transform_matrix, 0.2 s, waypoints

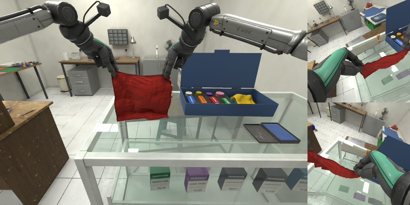R 644 -47 219, 0 35 -94, 100 -1 0, 0, tips 14 40 125, 24 46 124, 5 46 125, -10 43 56, -22 42 51. L 638 146 224, 0 -34 -94, -100 2 0, 0, tips 15 -40 125, 24 -50 125, 6 -48 125, -10 -43 56, -22 -41 51. Base. Head 0 23. Camera 129 0 366, 89 0 -46, 0 -100 0
right matrix: 0.006 1.000 0.004 0.644 0.938 -0.007 0.346 -0.047 0.346 0.002 -0.938 0.219; gripper: 0.000; thumb: 0.014 0.040 0.125; index: 0.024 0.046 0.124; middle: 0.005 0.046 0.125; ring: -0.010 0.043 0.056; little: -0.022 0.042 0.051
left matrix: -0.017 -1.000 -0.002 0.638 -0.939 0.016 -0.343 0.146 0.343 -0.004 -0.939 0.224; gripper: 0.000; thumb: 0.015 -0.040 0.125; index: 0.024 -0.050 0.125; middle: 0.006 -0.048 0.125; ring: -0.010 -0.043 0.056; little: -0.022 -0.041 0.051
base: 0.000 0.000 0.000
head: -0.002 0.402

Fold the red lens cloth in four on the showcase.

right matrix: 0.015 1.000 0.001 0.626 0.937 -0.014 0.350 -0.046 0.350 -0.004 -0.937 0.196; thumb: 0.017 0.056 0.120; index: 0.022 0.041 0.122; middle: 0.005 0.040 0.122; ring: -0.011 0.044 0.055; little: -0.021 0.042 0.052
left matrix: -0.021 -1.000 -0.007 0.620 -0.941 0.022 -0.338 0.147 0.338 0.000 -0.941 0.202; thumb: 0.016 -0.056 0.120; index: 0.021 -0.041 0.122; middle: 0.006 -0.042 0.122; ring: -0.011 -0.044 0.055; little: -0.021 -0.041 0.051
